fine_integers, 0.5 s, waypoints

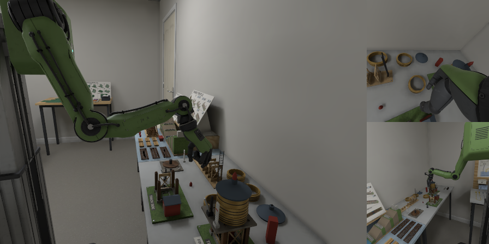R 536 -282 187, -6 25 -97, 62 -75 -24, 21, tips 15 22 124, 15 72 125, 6 43 74, -10 40 66. Base. Camera 228 -898 524, 36 90 -26, 93 -36 3
53568,-28234,18744,-27158,-9595,-335,2113,1521,2154,12418,1547,7193,12527,613,4341,7396,-995,4022,6585,0,0,0

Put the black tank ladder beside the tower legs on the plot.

65037,-22272,25070,-24809,-17772,-507,2122,1535,2140,12418,1552,7165,12511,606,4349,7346,-995,4020,6518,1,0,-5
